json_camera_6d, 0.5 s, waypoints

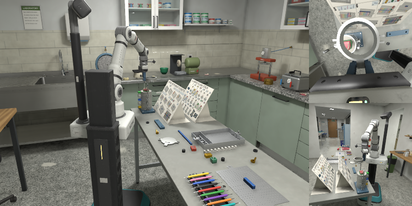R -88 -203 2003, 1 96 30, 23 29 -93, 22. Base. Camera 713, 0 -95 -30
{"arm": {"position": [-0.088, -0.203, 2.003], "rotation": [0.973, -0.076, 0.219, 0.232, 0.286, -0.930], "gripper": 0.022}, "base": [0.000, 0.000, 0.000]}

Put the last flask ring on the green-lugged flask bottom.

{"arm": {"position": [-0.114, -0.222, 2.063], "rotation": [0.961, -0.092, 0.262, 0.278, 0.284, -0.918], "gripper": 0.000}, "base": [0.000, 0.000, 0.000]}
